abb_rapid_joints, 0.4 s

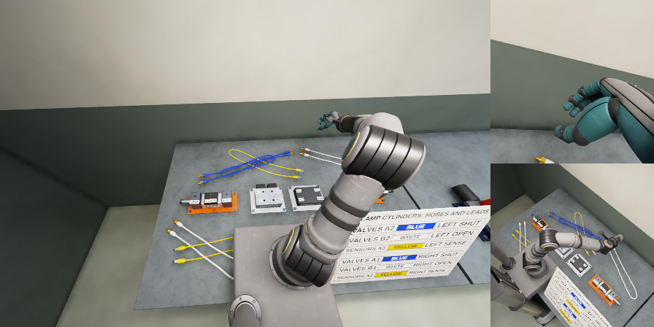R joints 34 22 -3 100 74 32 -58, 556 -211 1057, 36 38 -85, 87 -46 17, 24, tips 13 21 105, 20 58 105, 5 57 105. Torso joints 581. Base. Camera 12 154 1543, 59 -3 -81, -6 -100 0
MoveAbsJ [34.0,22.4,-2.6,99.9,74.3,32.1,-58.0], vmax, fine, tool0;
g_MoveTo 23.9;
Set_thumb [12.6,21.0,104.5];
Set_index [19.9,57.7,105.4];
Set_middle [5.4,57.4,105.1];
Set_torso [580.6];
Set_base [0.0,0.0,0.0];

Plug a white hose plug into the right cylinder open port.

MoveAbsJ [41.0,33.3,1.9,106.4,99.0,32.1,-91.1], vmax, fine, tool0;
g_MoveTo 24.0;
Set_thumb [12.8,20.8,104.5];
Set_index [20.2,57.3,105.6];
Set_middle [5.4,57.5,105.2];
Set_base [0.3,0.0,0.0];
